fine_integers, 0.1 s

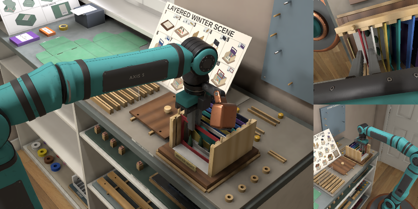R 530 49 141, 1 -1 -100, 96 29 0, 12. Base. Camera 61 -754 875, 33 74 -58, 91 -40 -1
53007,4866,14094,18698,25099,-96,1181,0,0,0

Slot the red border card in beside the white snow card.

52999,4851,14108,18694,25097,-84,1681,11,-3,0
